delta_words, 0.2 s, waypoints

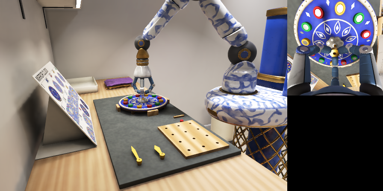R -14 277 919, -3 100 -2, 83 1 -56, 20, tips 0 -19 131, 15 8 131, -16 9 132. Base. Camera 1176, -1 29 96, 100 4 0

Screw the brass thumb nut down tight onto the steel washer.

R down 5 close 15t500503499i495498497m505497497 B500500500
